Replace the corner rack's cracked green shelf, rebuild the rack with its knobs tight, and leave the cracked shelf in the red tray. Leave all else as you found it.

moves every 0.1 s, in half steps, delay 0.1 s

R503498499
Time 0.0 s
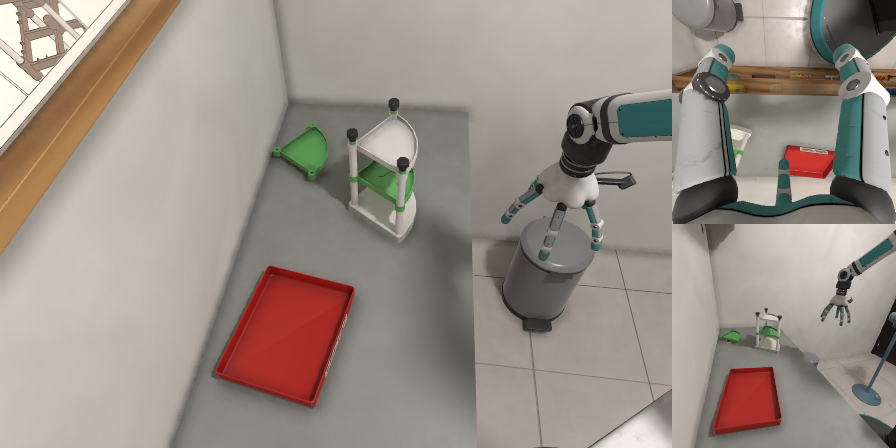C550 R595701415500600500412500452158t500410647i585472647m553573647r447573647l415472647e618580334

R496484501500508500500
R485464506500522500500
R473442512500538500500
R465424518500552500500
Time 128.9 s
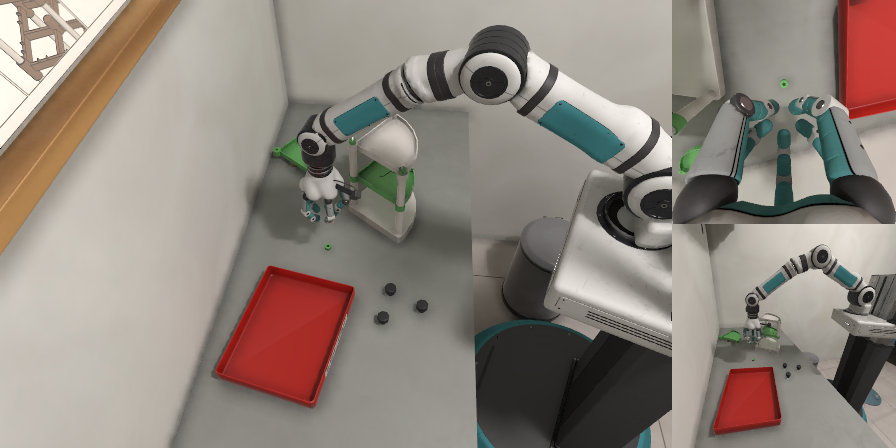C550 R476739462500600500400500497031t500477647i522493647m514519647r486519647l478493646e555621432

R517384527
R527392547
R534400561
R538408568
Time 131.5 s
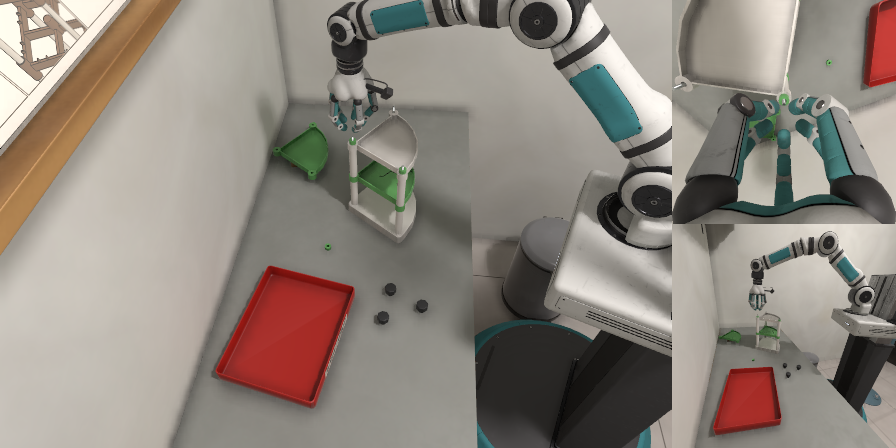C550 R495699497500600500400500498031t500477647i522493647m514519647r486519647l478493646e575603442

R504550500
R502550499
R502542499
R503530501
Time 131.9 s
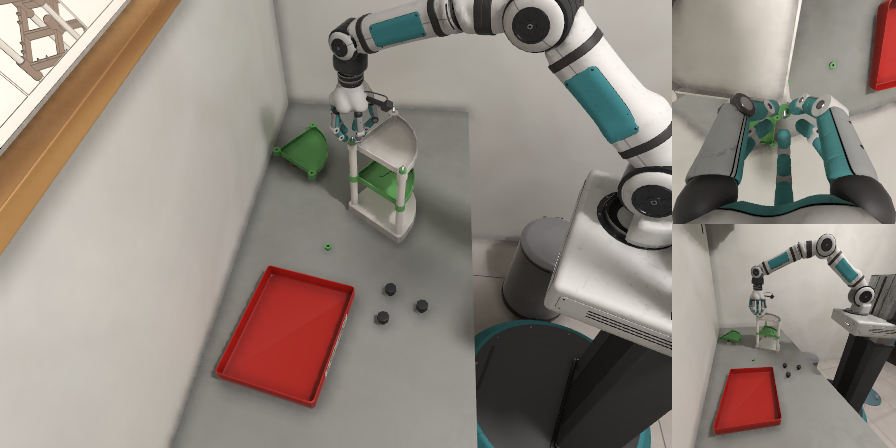C550 R496708497500600500400500498031t500477647i522493647m514519647r486519647l478493646e573605443

R504516500
hold
hold
hold
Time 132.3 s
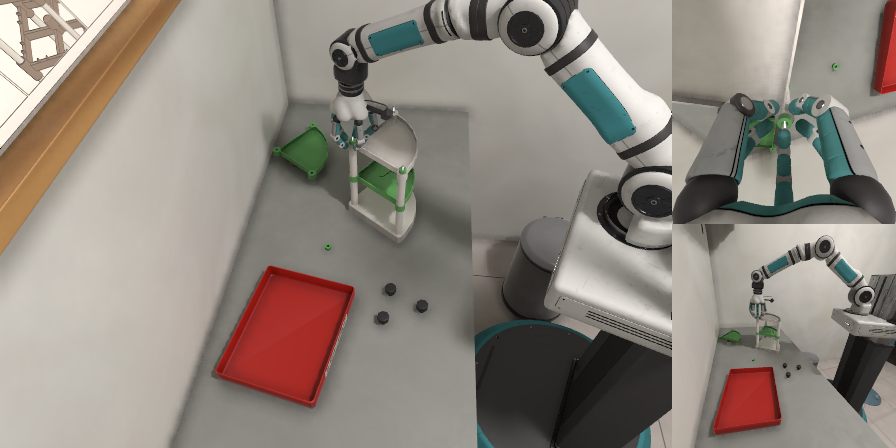C550 R496713497500600500400500498031t500477647i522493647m514519647r486519647l478493646e572607444

Rt500502500i498501500m499499500r501498500l501500500
Rt500506500i495502500m497496500r503496500l505502500
Rt500509500i492503500m495493500r505493500l508503500
Rt500506500i495502500r503496500l510503500
Rt500505500i494502500r504495500l505502500
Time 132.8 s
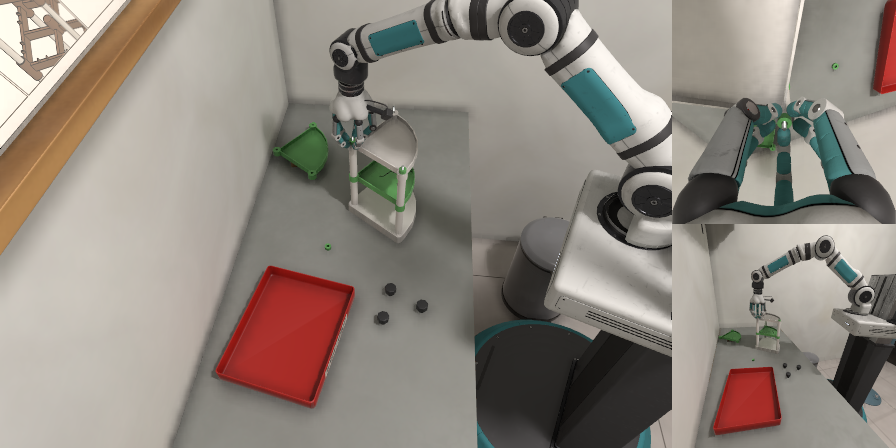C550 R496713497500600500400500498019t500484647i517495647m511515647r489515647l483495647e572607444

Rt500502499i498501499m499498499r502498499l501500499
Rt500506497i493502496m495494496r505493496l506502496
Rt500507495i491503494m494492494r506491493l508503494
Rt500507496i491503495m494491495r506491494l509503495
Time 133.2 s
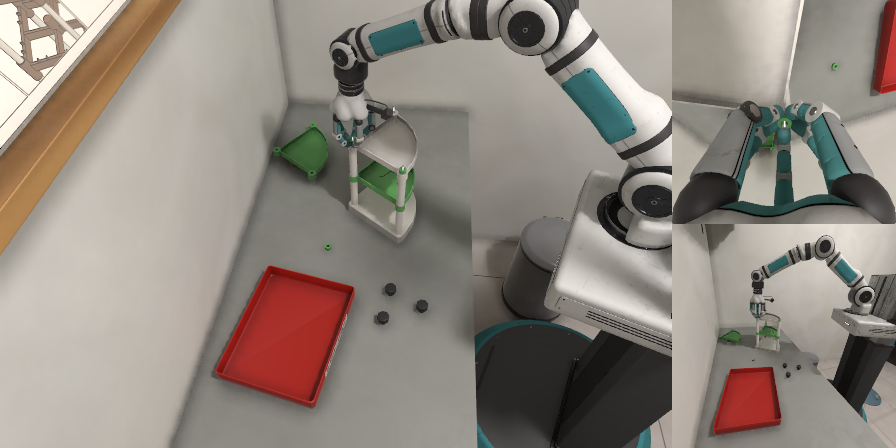C550 R496713497500600500400500498015t500486647i514496646m509513646r491513647l486496646e572607444

Rt500508496i491503495m494491495r506491494l509503495
Rt500508496i489503494m494490494r507490494l510503495
Rt500509495i488504493m493489493r507489493l511504494
Rt500510494i487504492m492488492r508488492l512504493
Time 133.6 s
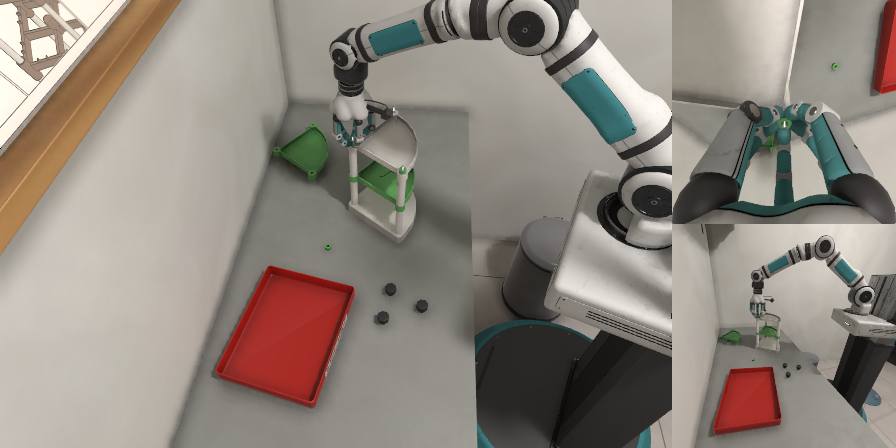C550 R496713497500600500400500498013t500486646i513496646m509512646r491512646l487496646e572607444

R503496501
R503486501
R502474499
R502468499
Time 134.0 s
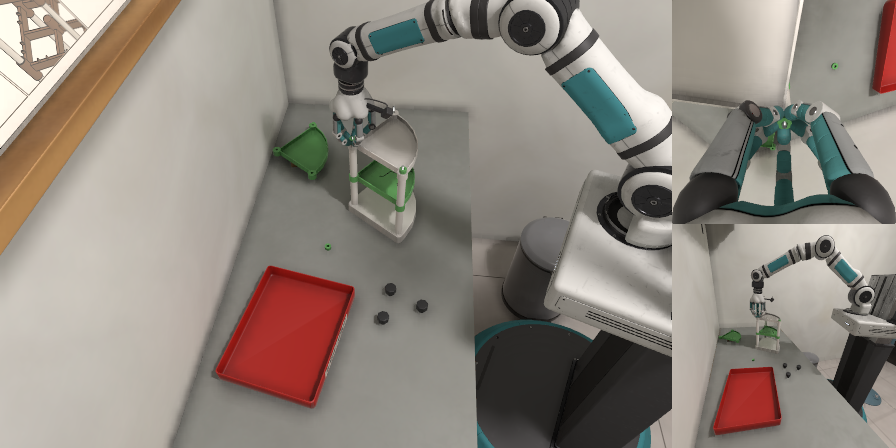C550 R496711497500600500400500498013t500486646i513495646m509512646r491512646l487496646e572607444

R502468499
R500470500
R501470497
R500468478
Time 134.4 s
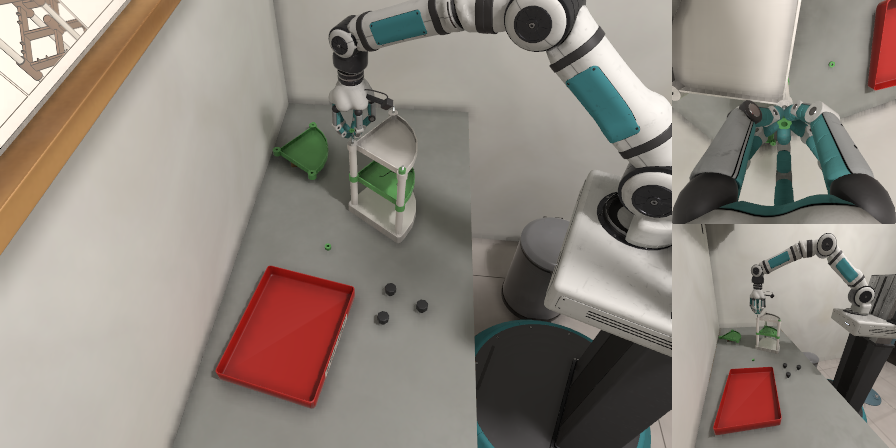C550 R496706497500600500400500498013t500486646i513495646m508512646r491512646l487496646e573604443

R499470451
R495490417
R492516391
R491544385
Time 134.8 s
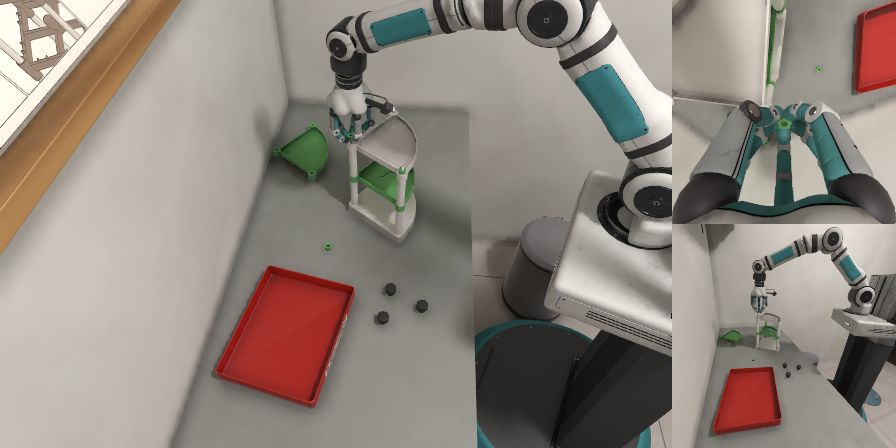C550 R494701484500600500400500498013t500486646i513495646m508512646r491512646l487496646e575599437

R492562391
R493576402
R494584411
R496596423i488505493m493488492
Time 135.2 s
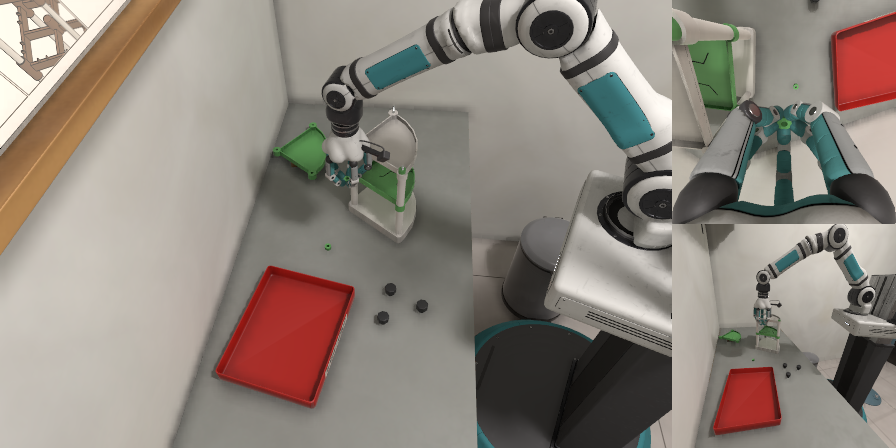C550 R492716461500600500400500498013t500486646i513495646m508512646r491512646l487496646e572598428

R498606440
R500616462
R501622477
R501624488
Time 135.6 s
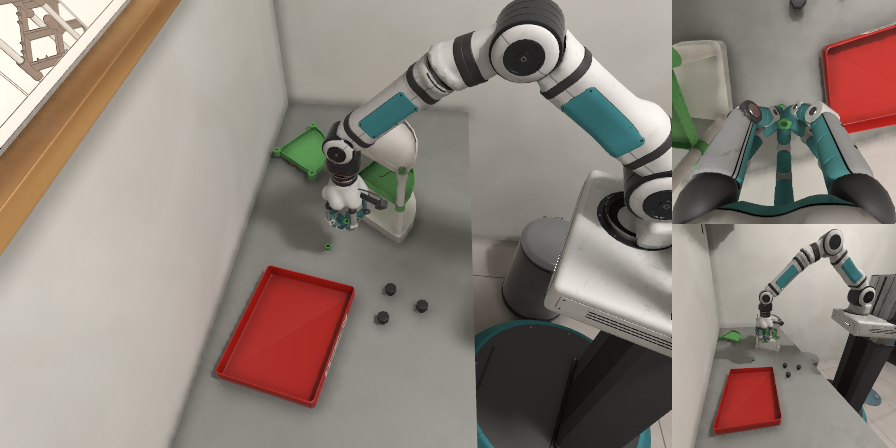C550 R491737450500600500400500498013t500486646i513496646m508512646r491512646l487496646e563606426

R503620492
R503608496
R503592496m494487492r507487492
R502570499
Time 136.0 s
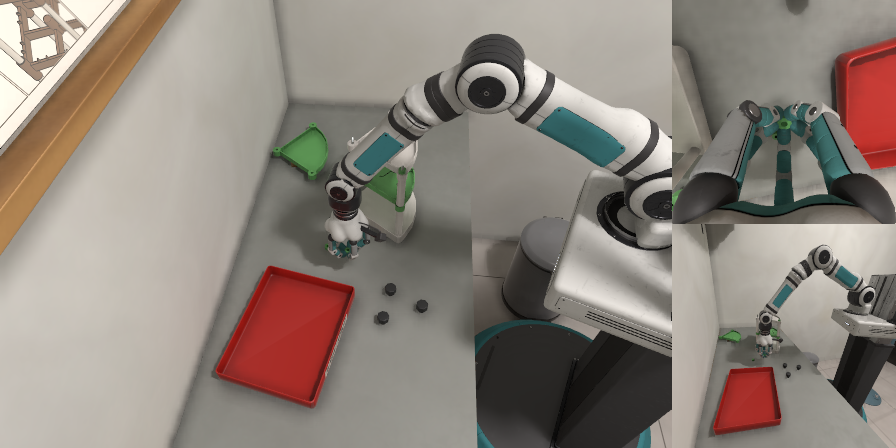C550 R490763447501600500400501498013t500486646i513496646m508512646r491512646l487496646e553622428

R502550499
R503534501500500500500
R503522501
R503510501
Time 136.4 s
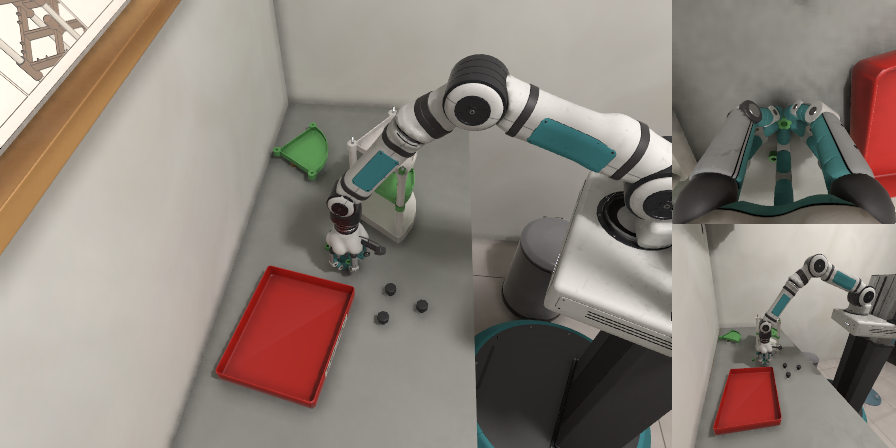C550 R490776447501600500400501498013t500486646i513496646m509512646r491512646l487496646e549632429

hold
hold
R503498501
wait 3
R503500501t500506497i493503496m496493496r505493496l507503497
Rt500501499i499501499m499499499r501499499l501500499
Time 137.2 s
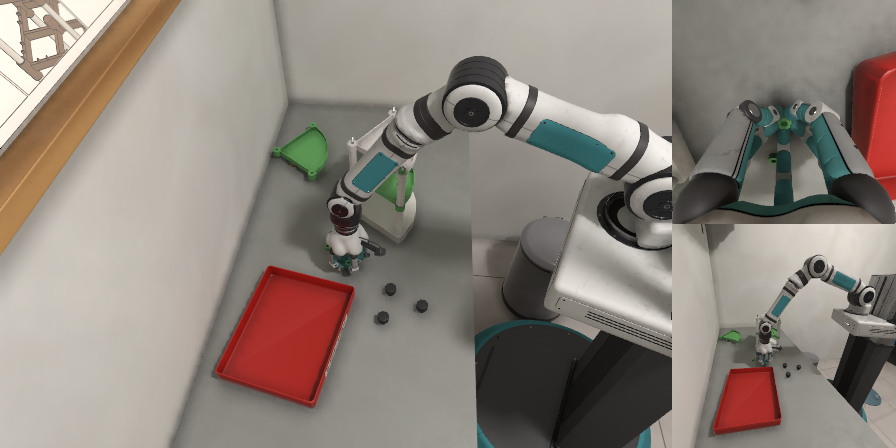C550 R490777447500600500400500498013t500486646i513495646m509512646r491511646l487496646e549632429

Rt500499500i501500500m500501500r499500500l499500500
Rr499500500
Rt500499500m501500500r499501500l499500500
Rt500499500i501500500m501501500
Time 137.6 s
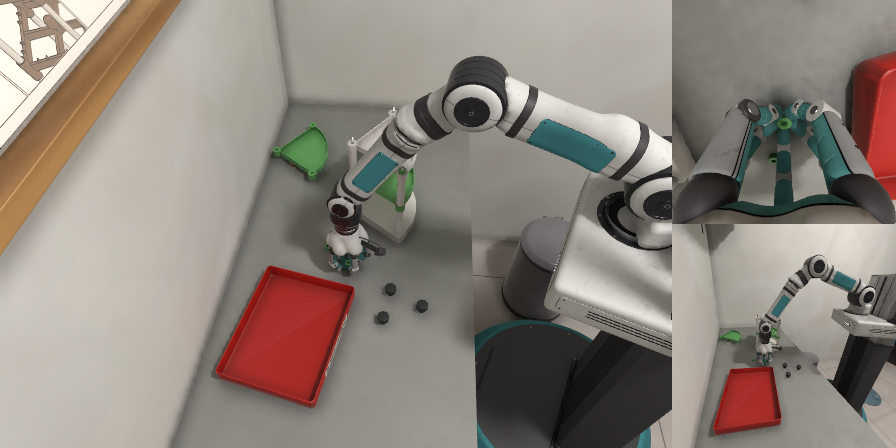C550 R490777447500600500400500498016t500485646i515495646m509513646r490513646l486495646e549632429

Rt500496500i504499500m503503500r497504500l496499500
R503498501t500492500i508498500m505506500r495506500l493498500
R503484501t500491500i509497500m506507500r495507500
R503466501t500493501i505498501m503505501r497505501
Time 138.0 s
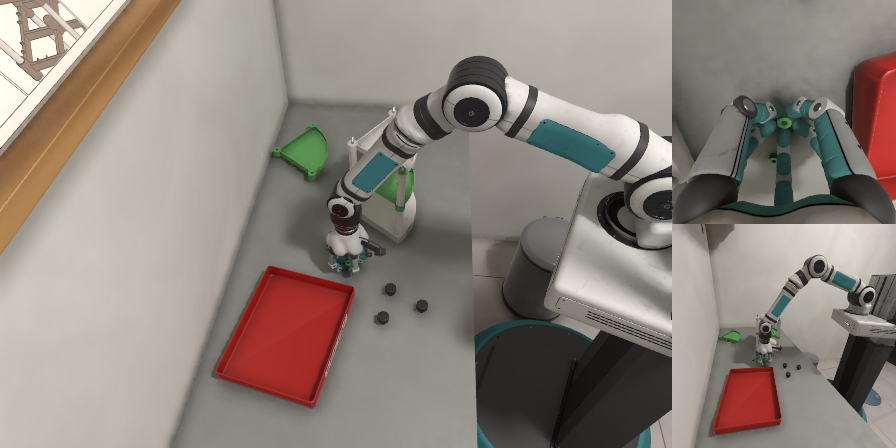C550 R490777447501600500400501498026t500479646i519494646m512517646r487517646l481494646e549632429

R503446501t500499501i501500501m500501501r500501501
R503432501l499500501
R503410501t500502500
R504390503
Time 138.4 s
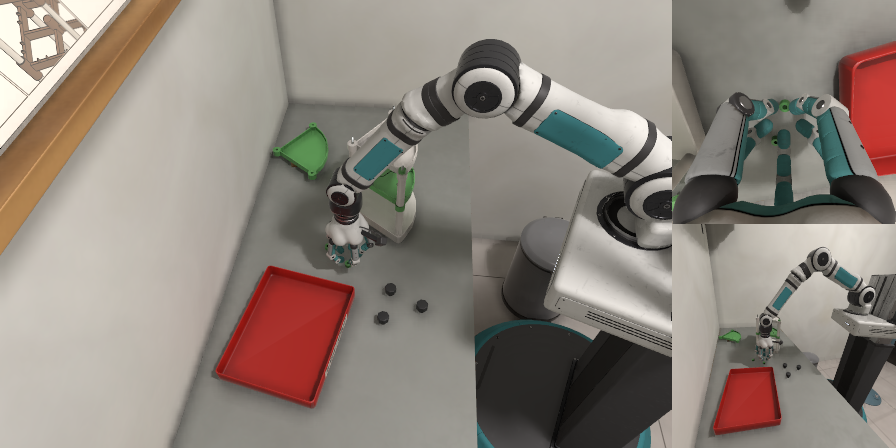C550 R491764447500600500400500498031t500476647i522493647m514519647r486519647l478493646e552625428

R506378503
R509378504
R510378506
R514380509
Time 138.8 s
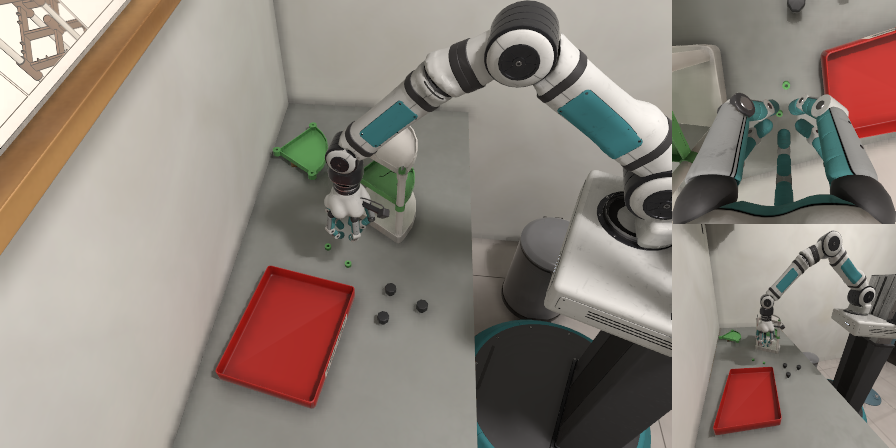C550 R492739448500600500400500498030t500477647i522493647m513519647r486519647l478493647e561608425

R525384516
R538390525
R557400535
R569410545
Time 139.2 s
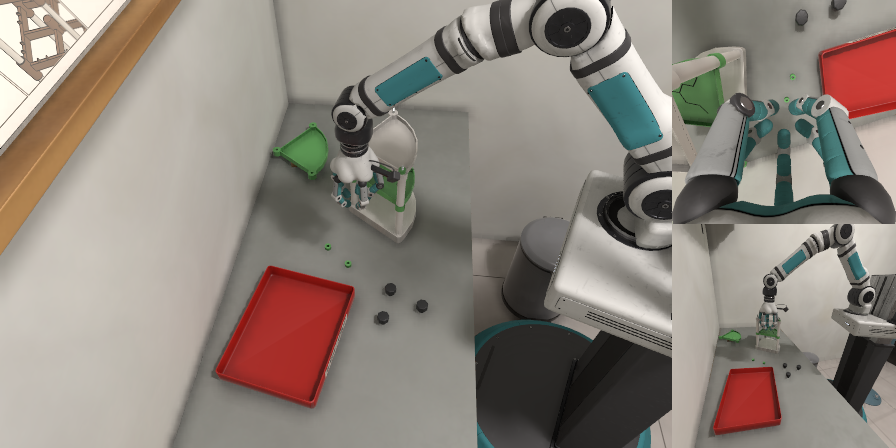C550 R498714452500600500400500498030t500477647i522493647m513519647r486519647l478493647e575594423

R579428551
R585448555
R581468550
R568480543
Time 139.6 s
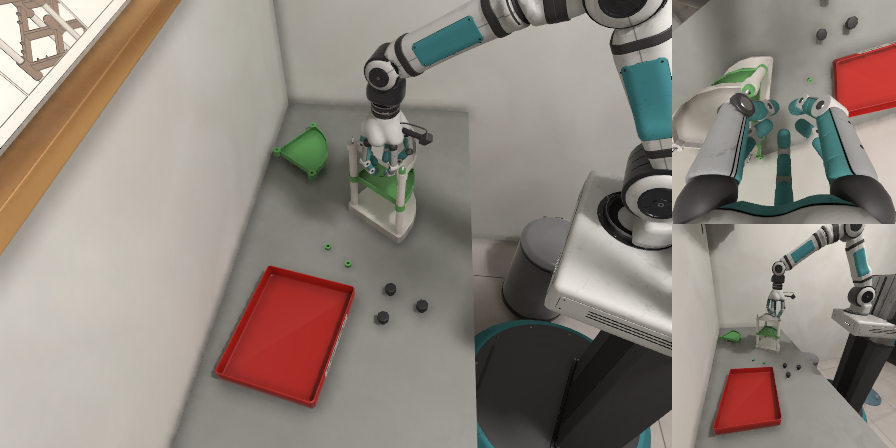C550 R513701461500600500400500498030t500477647i522493647m513519647r486519647l478493647e590584423

R552488534
R537492523
R520498512
hold
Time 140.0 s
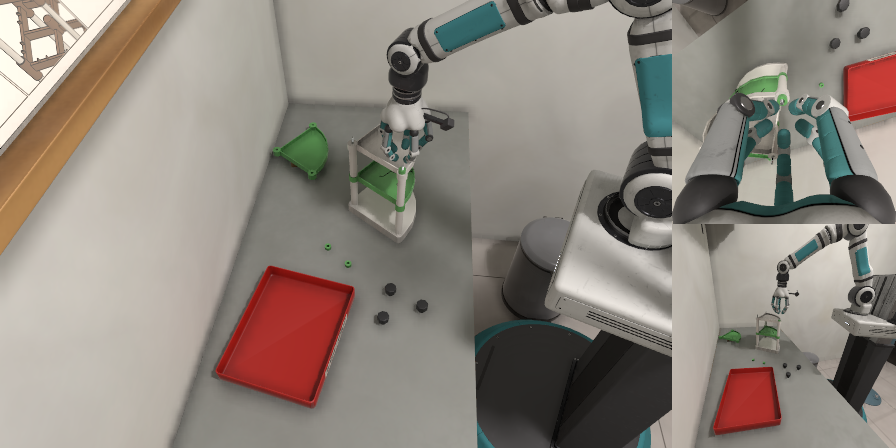C550 R525698469500600500400500498030t500477647i522493647m513519647r486519647l478493647e598581423

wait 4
R503498501
hold
hold
R503518501
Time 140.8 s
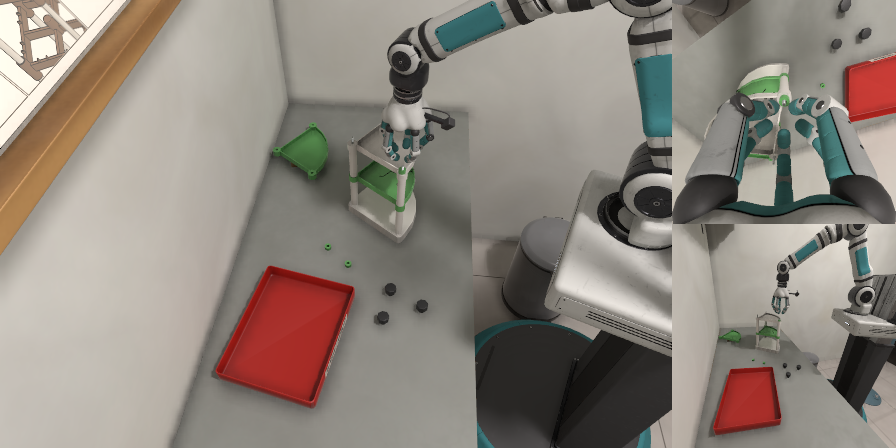C550 R525699469500600500400500498030t500477647i522493647m513519647r486519647l478493647e598581423

R503540501
R503550501
R503550501
R504542500
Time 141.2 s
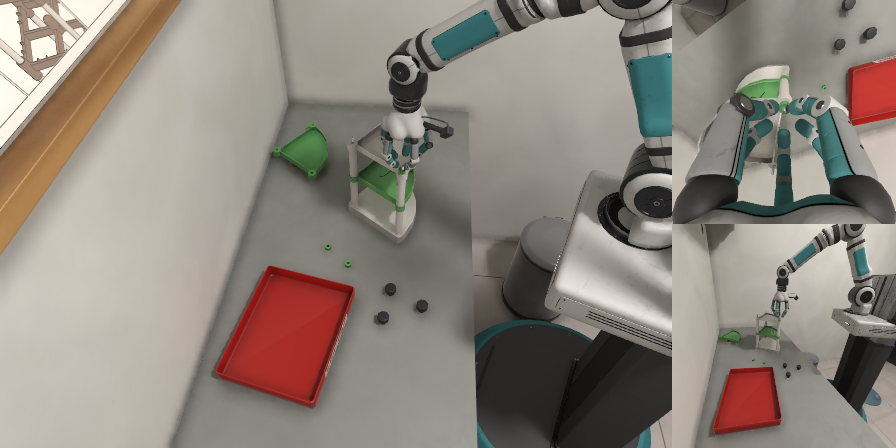C550 R525706469501600500400501498030t500477647i522493647m513519647r486519647l478493647e594583425

R504530500
R502514499
R502504499
hold
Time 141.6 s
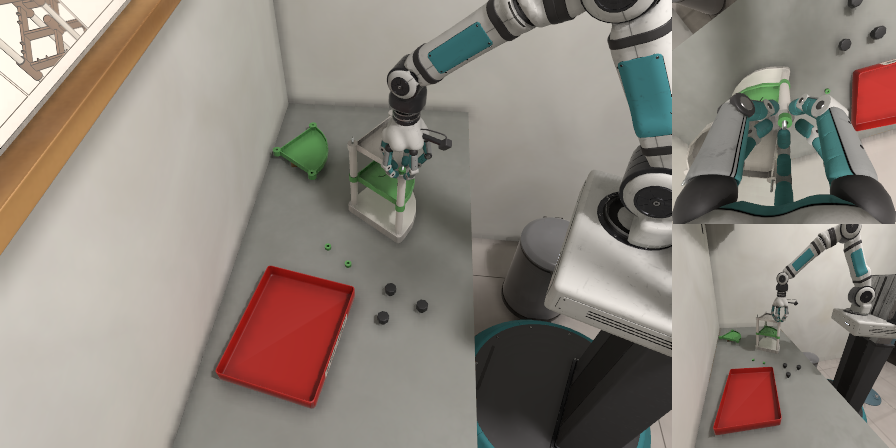C550 R525713469500600500400500498030t500477647i522493647m513519647r487518646l478493647e591585427

hold
Ri499500500m500499500l501500500
Rt500504500i496501500m498497500r502498501l504501500
Rt500508500i493502500m496494500r504495501l507502500
Rt500508500i495502500m497496500r506493501
Ri494502500m496495500r504496500l506502500
